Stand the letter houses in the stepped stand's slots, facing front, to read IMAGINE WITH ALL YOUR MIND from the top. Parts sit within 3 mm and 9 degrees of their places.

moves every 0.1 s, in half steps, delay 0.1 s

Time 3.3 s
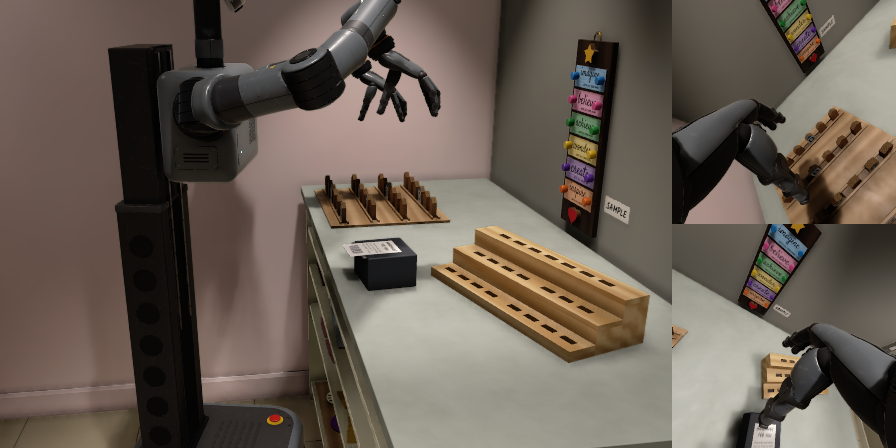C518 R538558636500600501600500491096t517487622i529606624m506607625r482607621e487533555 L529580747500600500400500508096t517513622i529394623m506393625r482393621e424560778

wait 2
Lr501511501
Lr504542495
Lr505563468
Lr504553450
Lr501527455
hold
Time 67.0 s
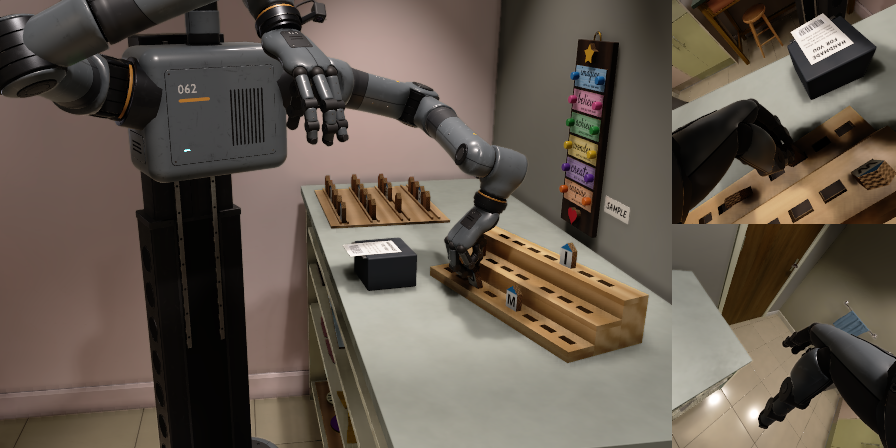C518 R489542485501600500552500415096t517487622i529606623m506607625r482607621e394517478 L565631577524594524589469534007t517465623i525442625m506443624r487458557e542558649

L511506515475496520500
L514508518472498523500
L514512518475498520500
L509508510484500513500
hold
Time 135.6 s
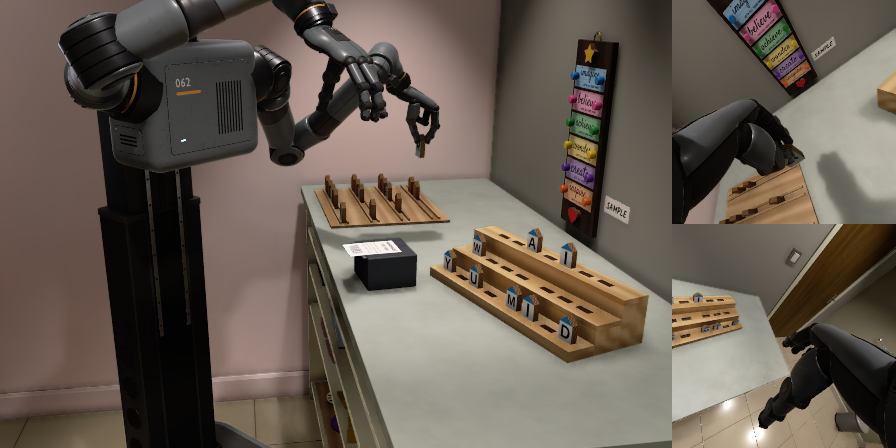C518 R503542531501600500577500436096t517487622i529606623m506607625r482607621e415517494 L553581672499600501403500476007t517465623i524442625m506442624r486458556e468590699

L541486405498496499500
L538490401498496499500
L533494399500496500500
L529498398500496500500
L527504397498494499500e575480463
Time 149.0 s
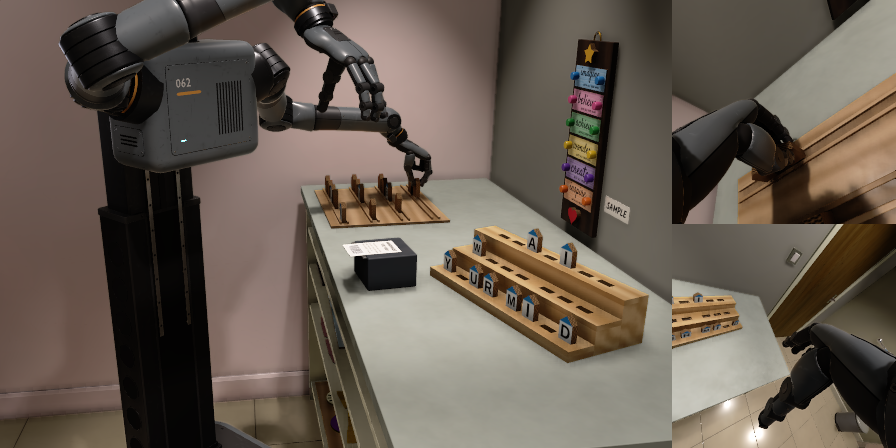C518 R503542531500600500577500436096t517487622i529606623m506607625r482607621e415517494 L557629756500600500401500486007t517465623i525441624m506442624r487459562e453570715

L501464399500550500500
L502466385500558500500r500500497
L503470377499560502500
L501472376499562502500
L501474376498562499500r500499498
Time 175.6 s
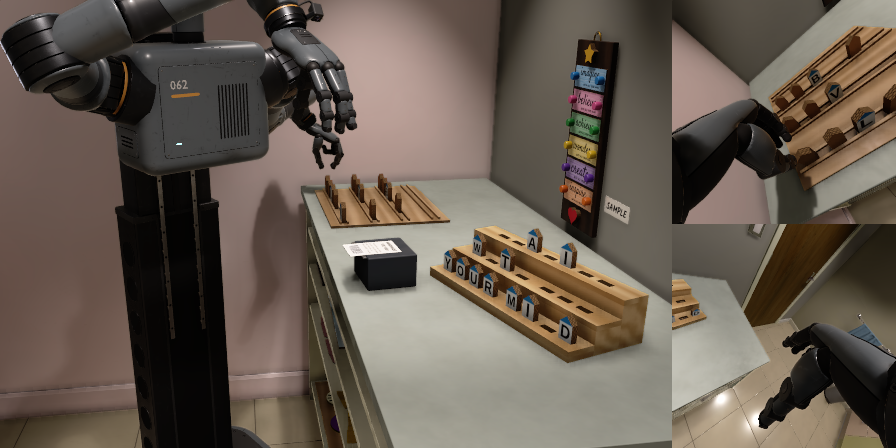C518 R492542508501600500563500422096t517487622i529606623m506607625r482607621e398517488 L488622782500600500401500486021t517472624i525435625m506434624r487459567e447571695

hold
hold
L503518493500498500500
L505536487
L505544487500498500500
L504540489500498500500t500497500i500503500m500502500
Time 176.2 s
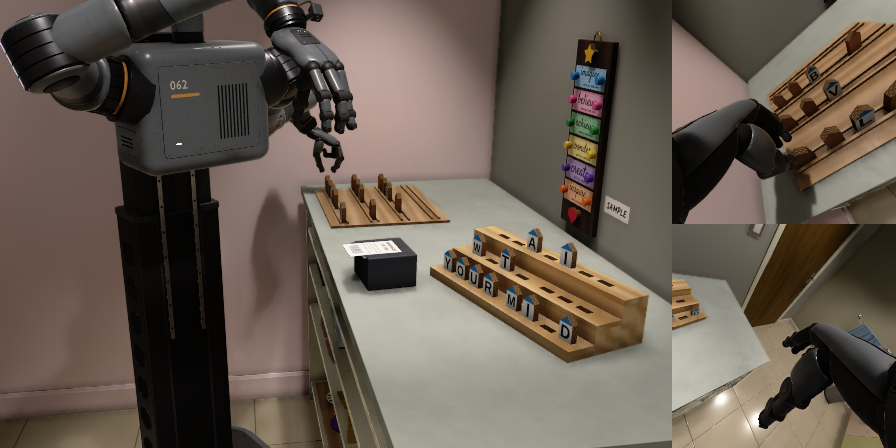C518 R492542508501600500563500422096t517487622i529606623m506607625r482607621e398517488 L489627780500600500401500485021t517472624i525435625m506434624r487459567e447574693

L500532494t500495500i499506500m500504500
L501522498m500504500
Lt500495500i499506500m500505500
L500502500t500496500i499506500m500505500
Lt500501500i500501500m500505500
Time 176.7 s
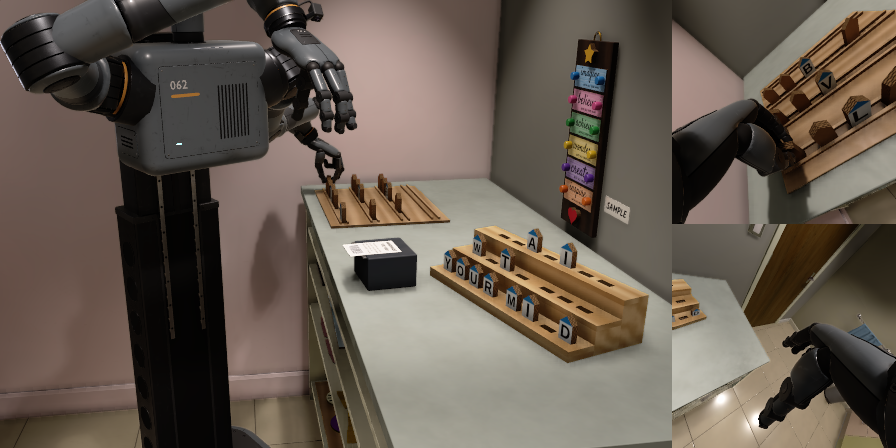C518 R492542508501600500563500422096t517487622i529606623m506607625r482607621e398517488 L489634779500600500401500484011t517467624i525441625m506439624r487459567e448575693

Lt500499499i500502499m500501500
L500502500t501488496i499506497m500503498r500500499
L500498500t502478492i499511496m500506496r500500497
L500482500t503472489i499514495m500511495
L501462498500502500500m500511495r500500497
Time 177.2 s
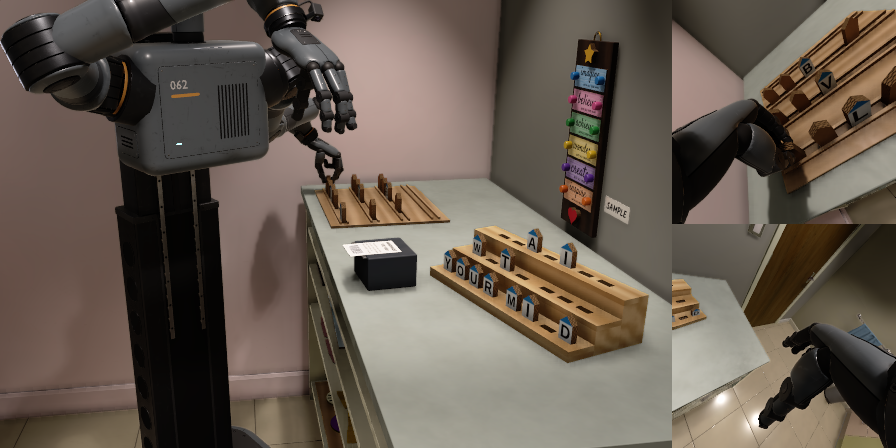C518 R492542508501600500563500422096t517487622i529606623m506607625r482607621e398517488 L489633779500600500401500484008t516466623i524442625m506441624r487459565e447575692

L506440490500510500500t504475490r500500497
L514428480500520500500r500500497
L526422465500530500500r500500497e492490503
L538426452498536499500e506504500
L545434440498538499500i499515494r500500497e510512497
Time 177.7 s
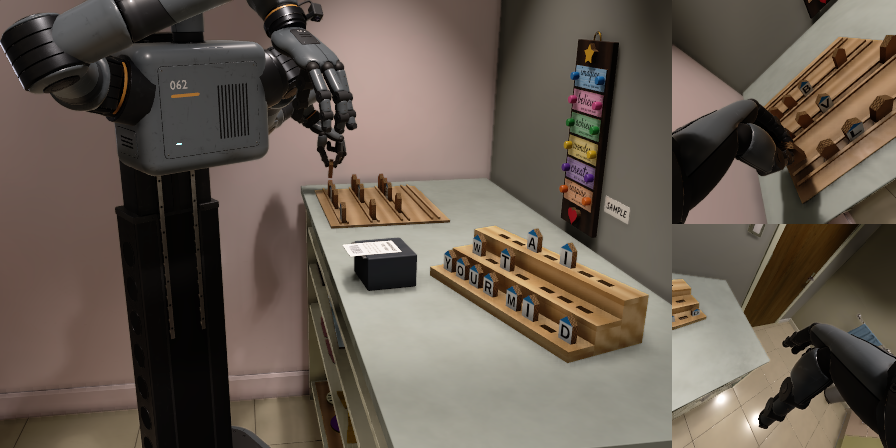C518 R491542508501600500563500422096t517487622i529606623m506607625r482607621e398517488 L493616773500600501400500501007t516465623i524442625m506441624r487459561e444574693

L552444432498538499500
L554452427500538500500
L556458423500538500500r500499498
L556464421497538501500
L557468419497538501500
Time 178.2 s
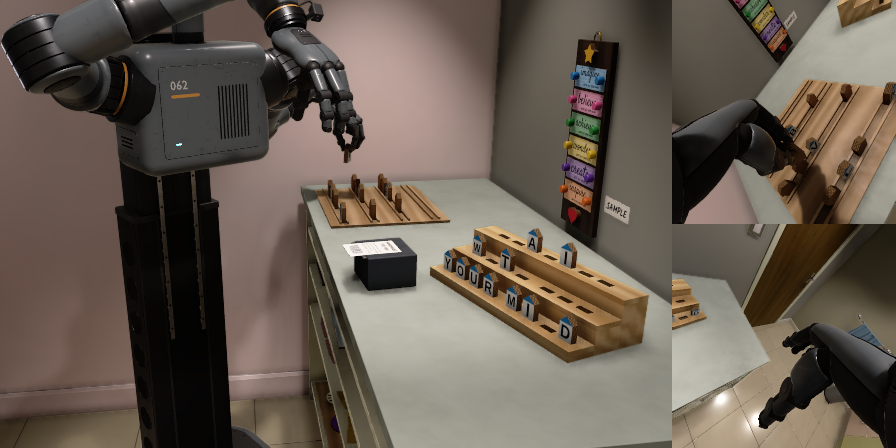C518 R492542508501600500563500422096t517487622i529606623m506607625r482607621e398517488 L507602755500600501406499535007t516465623i524442625m506441624r487459558e445576692

L558472417498538499500e506498502
L557476415498538499500e510500502
L554478416498538499500
L555482414498538499500
L553484413498538499500
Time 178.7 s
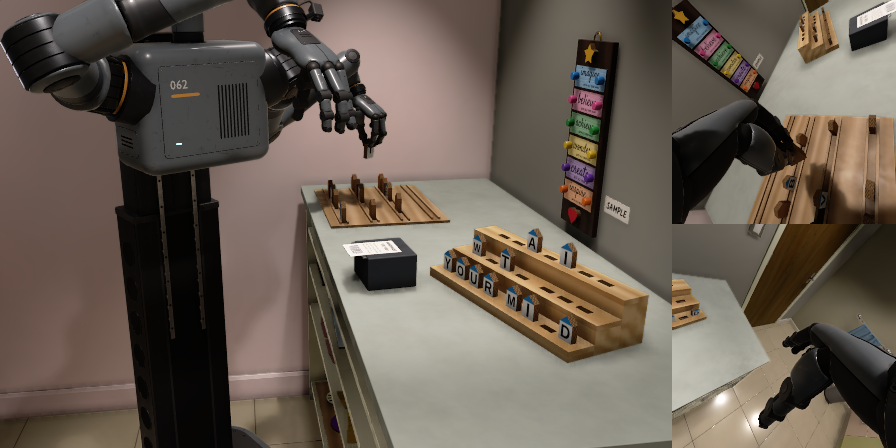C518 R492542508501600500563500422096t517487622i529606623m506607625r482607621e398517488 L522595733500600501424499565007t516465623i524442625m506441624r487458557e449577692

L552486411498536499500
L550488410498536499500e525498508
L549488412500538500500e528494511
L547490411500538500500e532494510
L546492409498538499500e528480517
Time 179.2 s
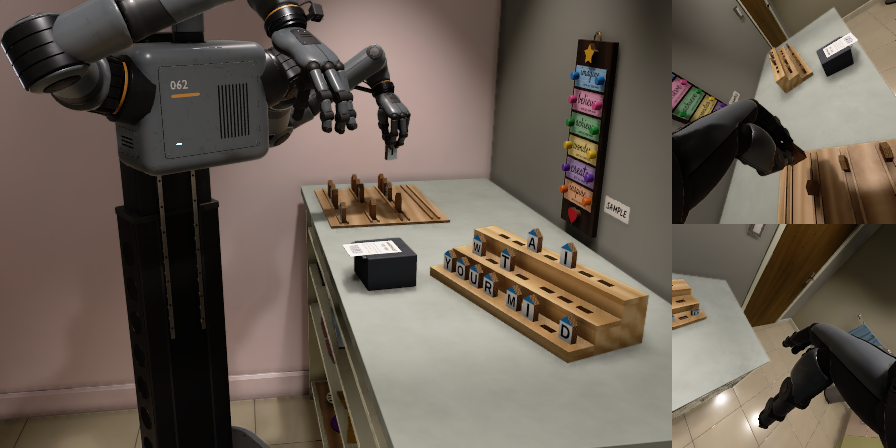C518 R492542508501600500563500422096t517487622i529606623m506607625r482607621e398517488 L536592709500600501451499587007t516465623i524442625m506441624r487458557e457577694

L544494408498536499500t505475490r500499499e530480516
L543496407500536500500e543490510
L543496407500536500500
L541496406498538499500e552484510
L541498406498538499500e552470514
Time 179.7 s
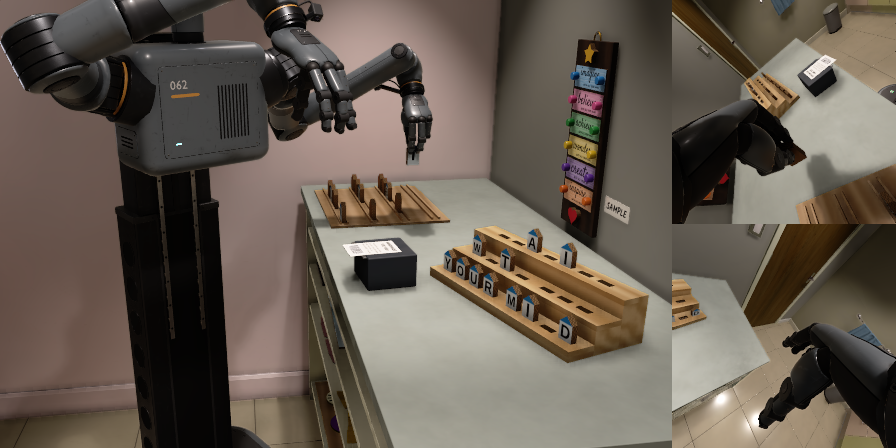C518 R492542508501600500563500422096t517487622i529606623m506607625r482607621e398517488 L548590684500600501484499599007t517465623i524442625m506442624r486457556e468572697

L537500405500536500500e560478506
L535502404498536499500e568490496
L535504404498536499500e572490492
L535504404500538500500e572466498
L533506404500538500500e576462493
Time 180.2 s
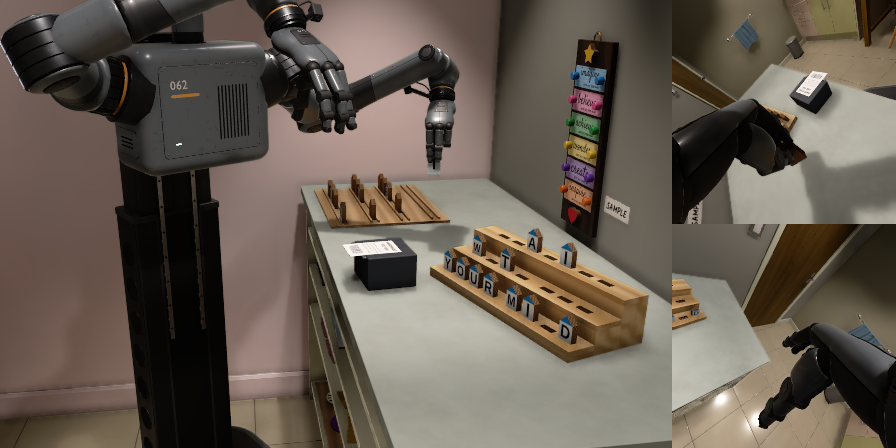C518 R492542508501600500563500422096t517487622i529606623m506607625r482607621e398517488 L558591658500600500519500598007t517465623i524442625m506442624r486457556e486566697

L531508405498536499500e576476480
L530508402498536499500
L528510401499538497500
L528512401499538497500
L528514401498536499500
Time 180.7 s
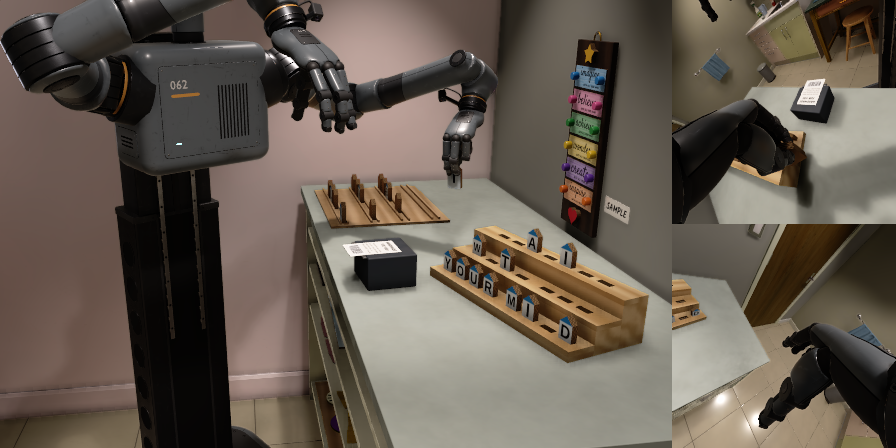C518 R492542508501600500563500422096t517487622i529606623m506607625r482607621e398517488 L566594632500600500552500585007t517465623i524442625m506442624r486457556e508560689

L526516401498536499500
L525520402498536499500
L524524404501536498500
L521528407506536496500
L519532413509534493500
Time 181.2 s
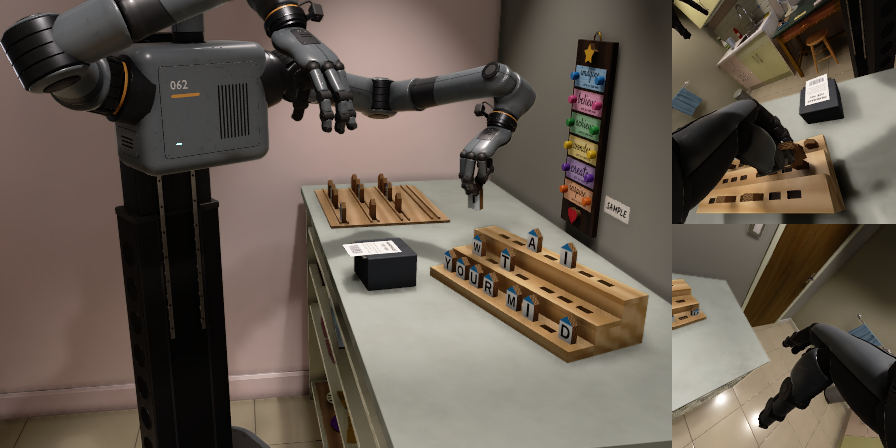C518 R492542508501600500563500422096t517487622i529606623m506607625r482607621e398517488 L574599606500600502577499563007t517465623i524442625m506442624r486457556e528557669

L514538426510530491500
L508540441508526490500
L503534465505518491500
L502528484505512493500
L502518494
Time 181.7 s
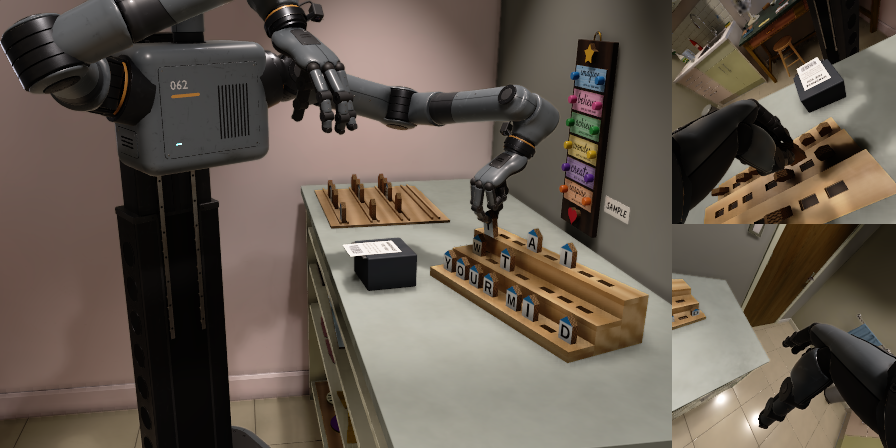C518 R492542507500600500563500422096t517487622i529606623m506607625r482607621e398517488 L577609591508599509590489543007t517465623i524442625m506442624r486457556e535561654

hold
L498502499
L497500501500502500500
hold
L500500500
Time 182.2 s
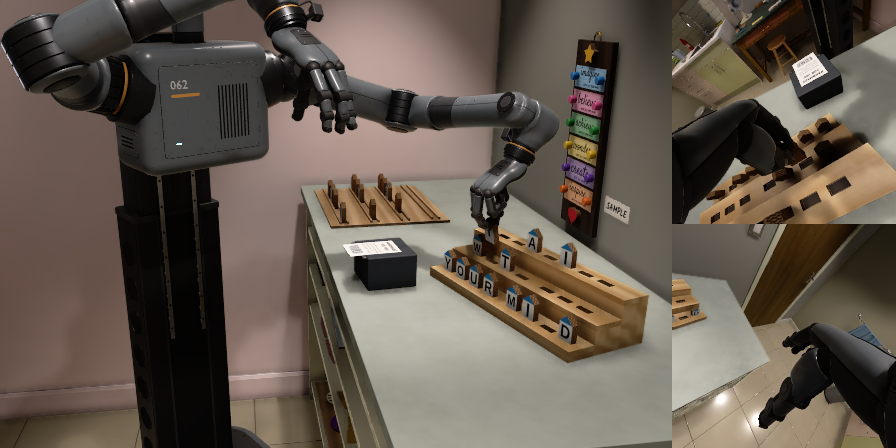C518 R492542508501600500563500422096t517487622i529606623m506607625r482607621e398517488 L577611590509599510591488541007t517465623i524442625m506442624r486457556e535562654

hold
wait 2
L500526500510498491500
L500550500518498481500
L495550496521502478500
L493534491521504478500
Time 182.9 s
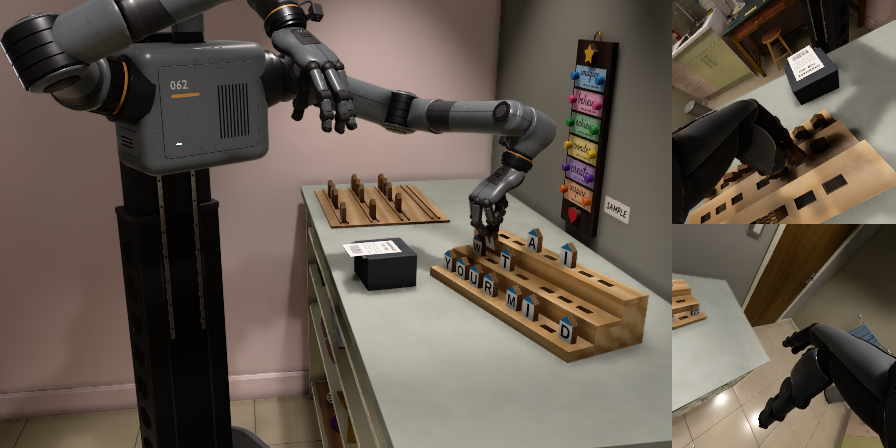C518 R492542508501600500563500422096t517487622i529606623m506607625r482607621e398517488 L577617591517597518589477540007t517465623i524442625m506442624r486457556e534563653

L491520486514502486500
L491512486504500495500
L494508489497500501500
L500506496492498505500
L506502507482498512500
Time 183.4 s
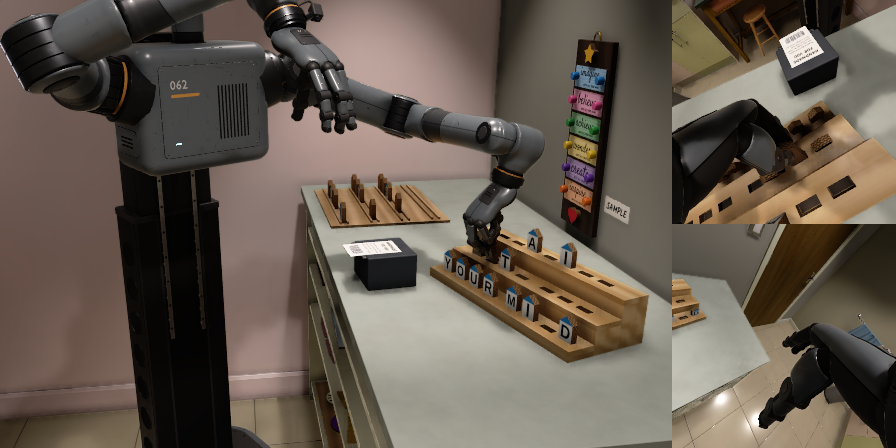C518 R492542507501600500563500422096t517487622i529606623m506607625r482607621e398517488 L576622588524594525587468536007t517465623i524442625m506442624r486457556e534565651

L509502514474498518500
L514506518472498521500
L514510518477498521500
L509508510486500514500
hold
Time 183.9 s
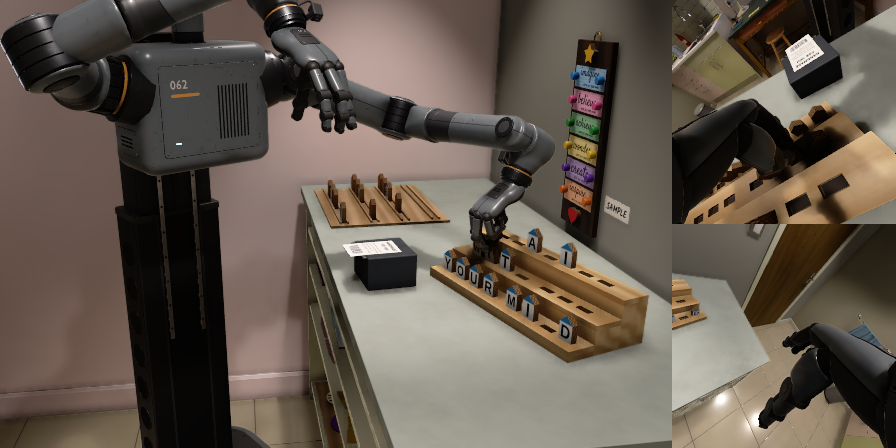C518 R492542508501600500563500422096t517487622i529606623m506607625r482607621e398517488 L578624591508600505590491543007t517465623i524442625m506442624r486457556e533567654

hold
hold
L499500502t504481494i499512496m500508496
Lt501494499i500504499m500503499
Lt500501500i500499500m500499500
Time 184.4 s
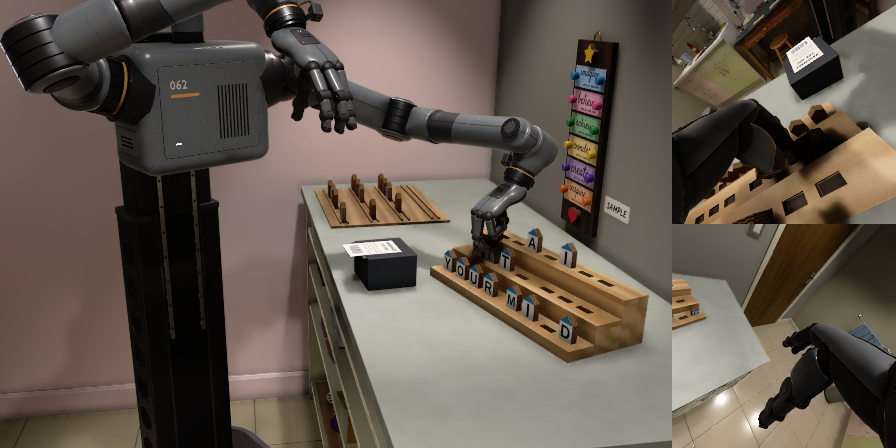C518 R492542508501600500563500422096t517487622i529606623m506607625r482607621e398517488 L578624591507600504590492543007t517466623i524442625m506442624r486457556e533567654

Li500499500
Lt500501499i500498500m500498500
Lt500502500i500498500m500497500
Lt500504500i500496500m500495500
Lt500503500m500497500
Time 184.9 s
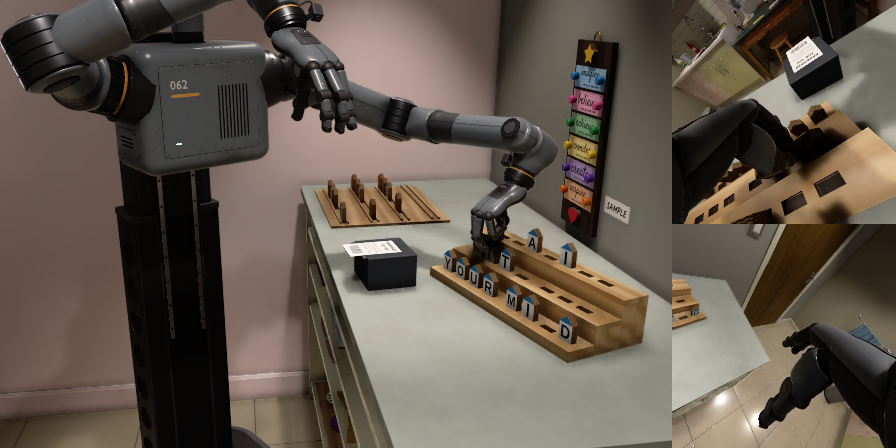C518 R492542508501600500563500422096t517487622i529606623m506607625r482607621e398517488 L578624591507600504590492543013t517469623i525439625m506439624r486457556e533567654

Li500496499r500502505
Li500498499r500503506
Lr500502507
Lr500501506
L498498499r500500505
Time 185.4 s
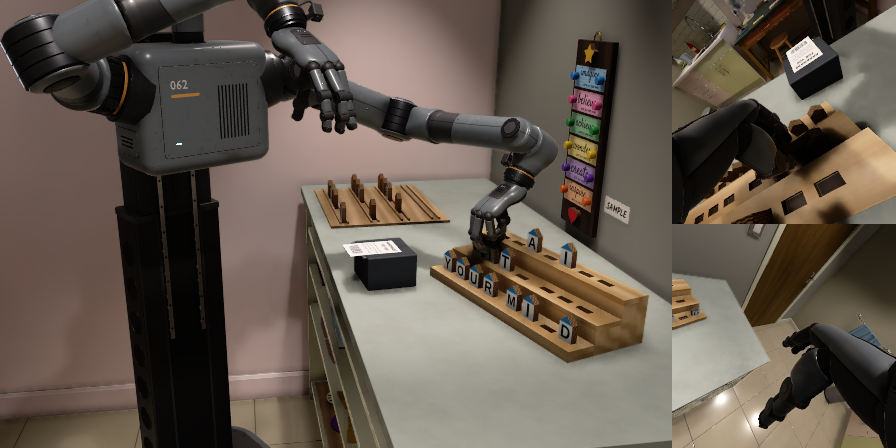C518 R492542508501600500563500422096t517487622i529606623m506607625r482607621e398517488 L578624591507600504590492543019t517471623i525435624m506436624r487460562e533567654

hold
L498494499
L498486499499500502500
L500474500499500504500
L502460501495500509500
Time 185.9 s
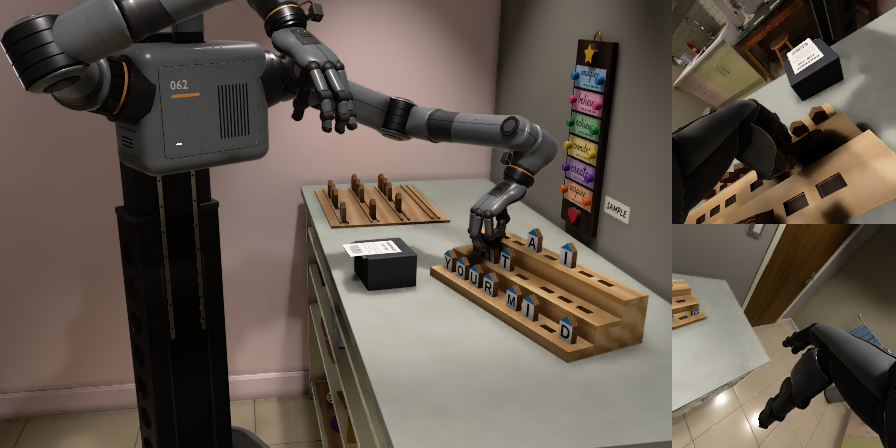C518 R492542508501600500563500422096t517487622i529606623m506607625r482607621e398517488 L577622591507600504590493543019t517471623i525435624m506436624r487460566e533566654

L501452509493498512500t500501500i500499500m500498500
L493458540495482509500
L481472576499466504500e468466593
L472484601499458502500e445470614
L466492614500454500500e422496611
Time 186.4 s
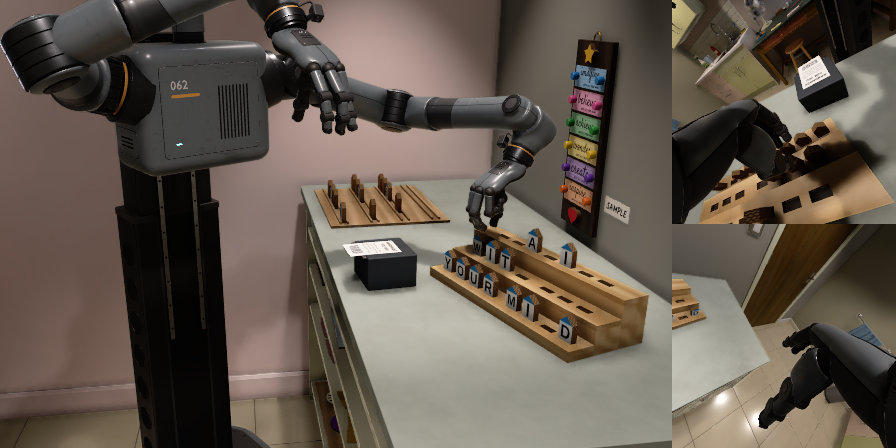C518 R492542507500600501563500422096t517487622i529606623m506607625r482607621e398517488 L575612601500600500582500557021t517472623i525435624m506434624r487460566e527560670

L465498617500450500500e408508604
L464502619499448502500
L464504619501450503500
L464504621502450501500
L462504620502448501500
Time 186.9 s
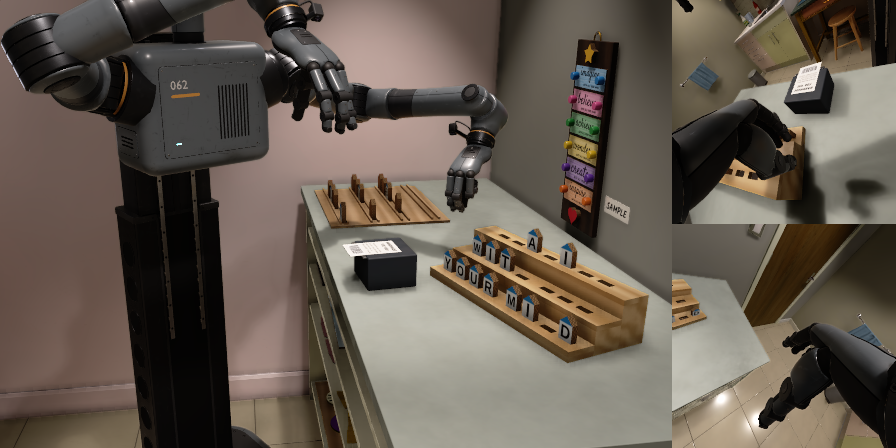C518 R492542507500600500563500422096t517487622i529606623m506607625r482607621e398517488 L566612633500600500548500588021t517472623i525434624m506434624r487460566e499563694

L457506621501448503500
L456506618500450500500e385520524
L457506616500450500500e387550499
L453508615502450501500e395558483
L451510614501450503500e406550476
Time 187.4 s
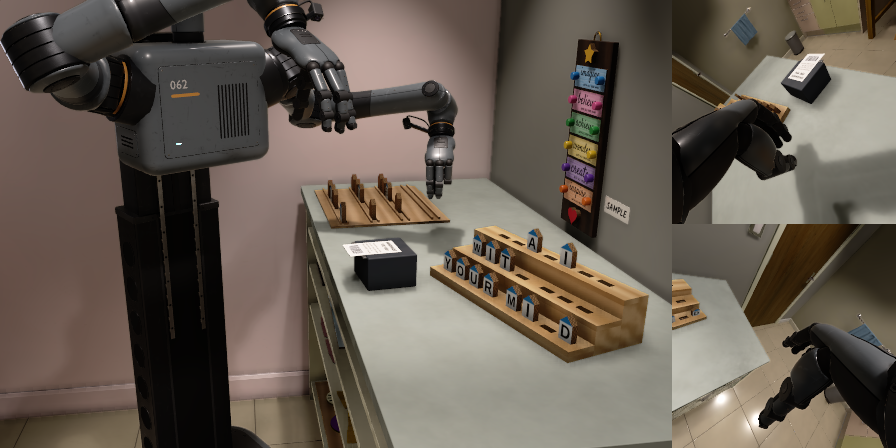C518 R492542508500600500563500422096t517487622i529606623m506607625r482607621e398517488 L553613668501600500497500600021t517472623i525434624m506434624r487460566e468572698

L449510613501448503500e415534475
L448510613500448500500e424534468
L446510612500450500500e432520471
L445510609502450501500e443518471
L443510609502450501500e454520469
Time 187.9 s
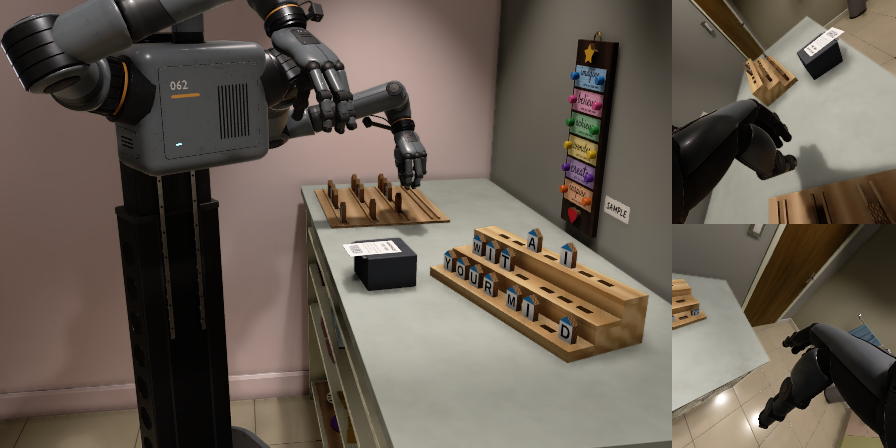C518 R492542508501600500563500422096t517487622i529606623m506607625r482607621e398517488 L540615695501600500455501589021t517472623i525434624m506434624r487460566e448579690

L439510607499450502500e457514473
L437510606499450502500
L437510606502448501500
L435510606502448501500e479514477
L432510602500450500500e489516479
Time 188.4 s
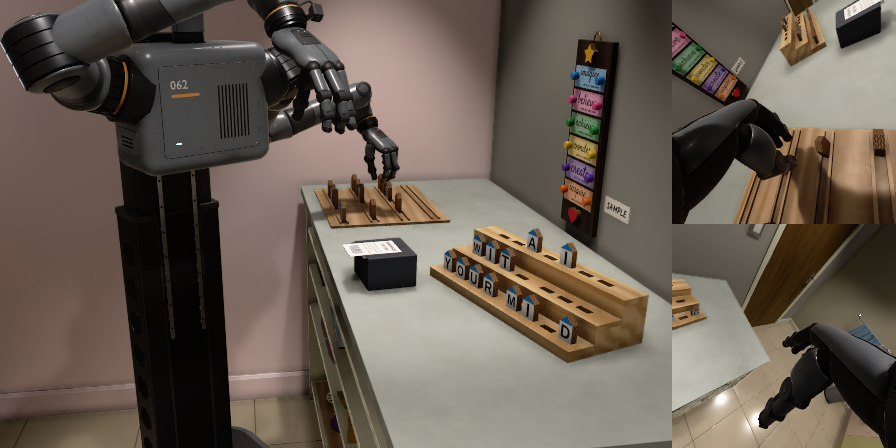C518 R492542508501600500563500422096t517487622i529606623m506607625r482607621e398517488 L523618724500600500419500558021t517472623i525434624m506434624r487460566e439581684

L430512602500450500500e491510486
L430510604502450501500e498512489
L427512598502450501500e500508494
L428510596502450501500e497498501
L434508588502454501500e509502504
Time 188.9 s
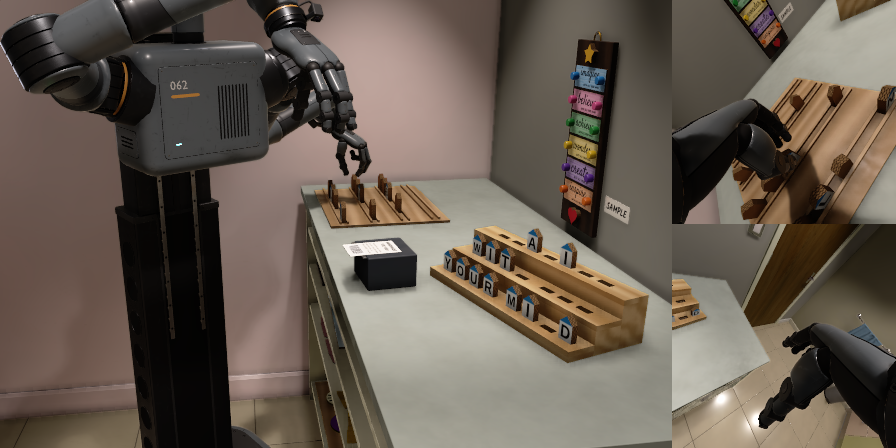C518 R492542508501600500563500422096t517487622i529606623m506607625r482607621e398517488 L503621751500600499401500515021t517472623i525434624m506434624r487460566e438583682

L442508576502460501500e515504506
L459508557502470501500
L472504539502480501500
L485500522502488501500
hold
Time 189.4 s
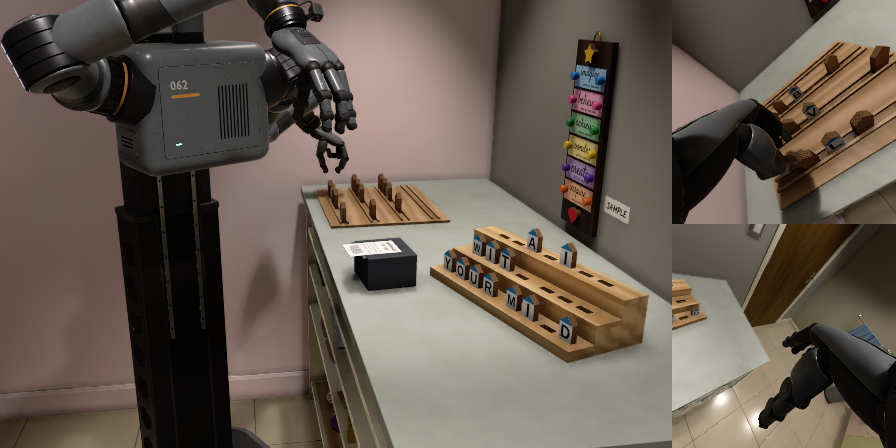C518 R492542508501600500563500422096t517487622i529606623m506607625r482607621e398517488 L491622767500600500401500486021t517472623i525434624m506434624r487460566e439583684

L501500503
hold
hold
hold
hold
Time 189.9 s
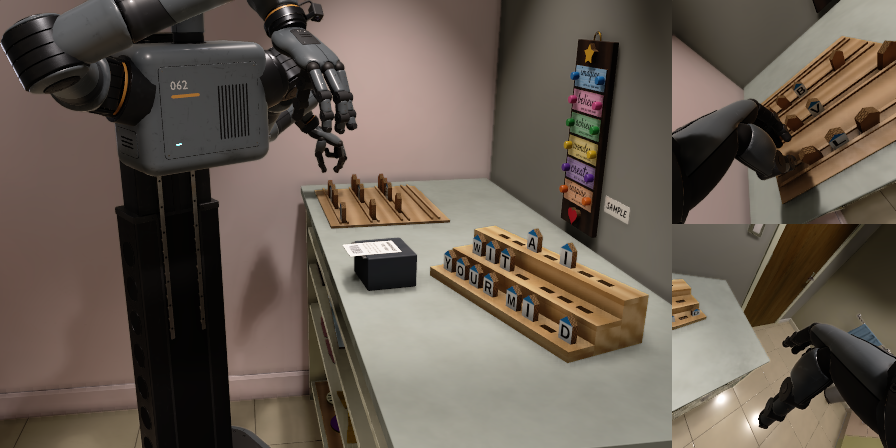C518 R492542508501600500563500422096t517487622i529606623m506607625r482607621e398517488 L491622768500600500401500485021t517472623i525434624m506434624r487460566e439582684

hold
hold
L499500497
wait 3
L502518490
L502536477
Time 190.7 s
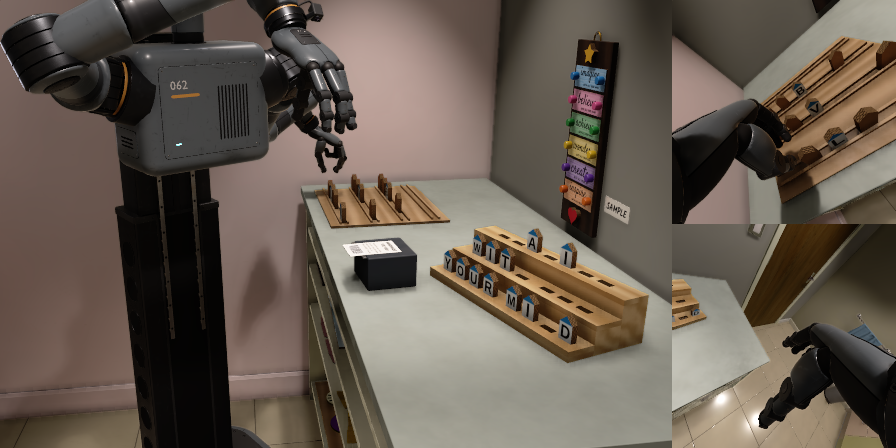C518 R492542508501600500563500422096t517487622i529606623m506607625r482607621e398517488 L490623768500600500401500485021t517472623i525434624m506434624r487460566e439583683

L503544475500502500500
L501540481t500498500i500502500m500502500
L500532489t500495500i500504500m500504500
L499522497m500504500
Lt500496500i500504500m500505500
